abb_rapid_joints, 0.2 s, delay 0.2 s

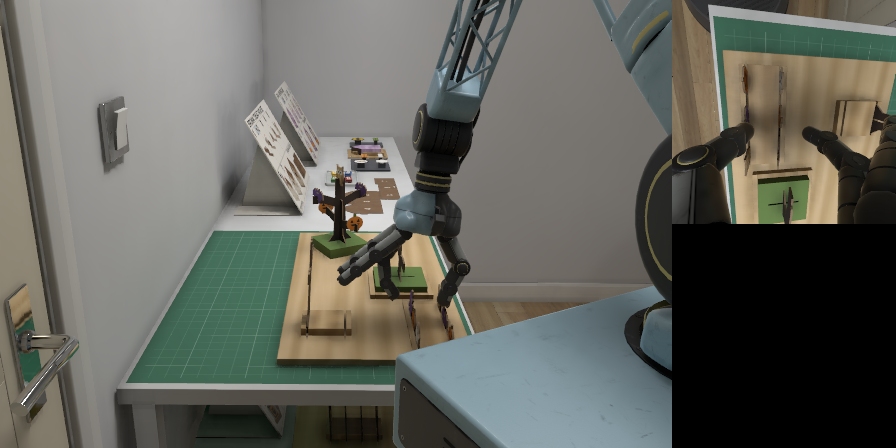R joints 20 44 7 108 8 35 -84, 651 -110 81, -7 18 -98, 47 87 13, 65, tips 0 -53 176, 30 125 157, 0 35 178, -30 125 157. Torso joints 584. Camera -169 453 538, 85 -42 -32, -45 -90 0
MoveAbsJ [20.3,43.6,7.0,108.4,7.7,34.9,-83.9], vmax, fine, tool0;
g_MoveTo 64.7;
Set_thumb [0.0,-52.8,176.0];
Set_index [30.3,124.8,156.9];
Set_middle [0.0,35.2,177.9];
Set_ring [-30.3,124.7,156.9];
Set_torso [584.4];

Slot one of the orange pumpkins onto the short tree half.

g_MoveTo 33.3;
Set_thumb [0.0,-35.4,176.1];
Set_index [30.3,125.2,156.6];
Set_middle [0.0,20.7,177.8];
Set_ring [-30.3,125.2,156.6];
